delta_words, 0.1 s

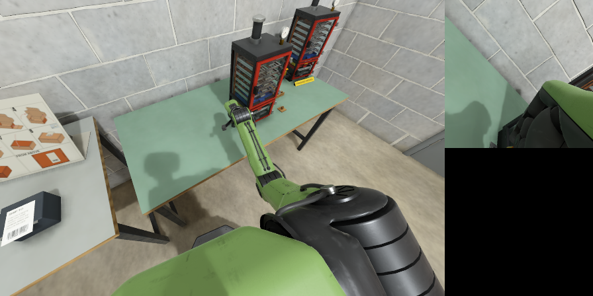R 48 560 614, 13 89 44, -39 -36 85, 0, tips 21 44 81, 18 45 124, 6 44 74, -10 40 66. Base. Head -22 55. Camera 1389, 0 82 57, 100 0 0

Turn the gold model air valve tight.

R right 14 away 4 cw 1t500500500i499504501m500500500r500500500
